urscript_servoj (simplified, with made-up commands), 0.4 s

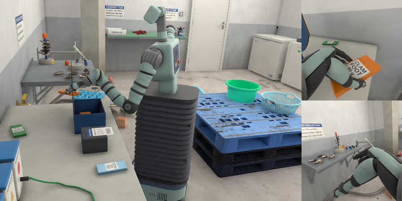R joints -39 115 -40 137 73 100 6, 266 -407 102, 73 52 -45, 66 -70 26, 61, tips 13 -11 103, 13 89 104, 5 37 63. L joints 19 18 -1 118 11 -99 125, 543 330 89, 69 -12 -71, -26 -96 -9, 37, tips 13 -6 105, 13 -72 105, 5 -38 52. Torso joints 232. Base. Camera -288 1764 668, 20 -91 -36, -97 -23 6
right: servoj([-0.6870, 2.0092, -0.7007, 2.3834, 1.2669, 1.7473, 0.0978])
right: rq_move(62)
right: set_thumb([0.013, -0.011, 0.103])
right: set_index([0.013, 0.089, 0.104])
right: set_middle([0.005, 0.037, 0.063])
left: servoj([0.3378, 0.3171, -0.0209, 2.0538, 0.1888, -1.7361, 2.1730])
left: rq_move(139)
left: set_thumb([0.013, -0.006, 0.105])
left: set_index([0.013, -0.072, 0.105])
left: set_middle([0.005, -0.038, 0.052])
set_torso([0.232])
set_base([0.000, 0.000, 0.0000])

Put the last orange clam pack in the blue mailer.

right: servoj([-0.6870, 2.0087, -0.7003, 2.3834, 1.2678, 1.7461, 0.0974])
right: set_thumb([0.013, -0.010, 0.103])
right: set_index([0.014, 0.089, 0.104])
left: servoj([0.1796, 0.4608, 0.0553, 2.3244, 0.5335, -1.7313, 1.9755])
left: rq_move(186)
left: set_thumb([0.014, -0.020, 0.104])
left: set_index([0.014, -0.058, 0.105])
